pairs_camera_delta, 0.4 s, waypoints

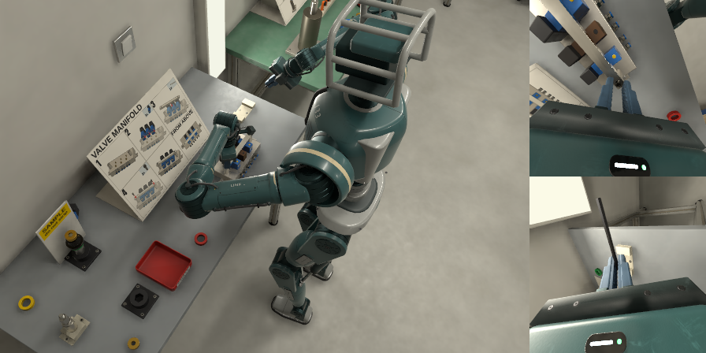R 19 -347 1778, -58 24 78, 71 62 34, 5. L -129 -48 1608, -6 55 83, 20 83 -53, 17. Base. Camera 1419, 7 -54 -84

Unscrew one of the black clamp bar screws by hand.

R: position x=+0 y=+0 z=+0 rotation rx=+0.1 ry=+0.0 rz=+0.0 grip=-5 | L: position x=+0 y=+0 z=+0 rotation rx=-3.1 ry=+30.1 rz=+46.2 | base forward=+0 left=+0 turn_left=+0.0
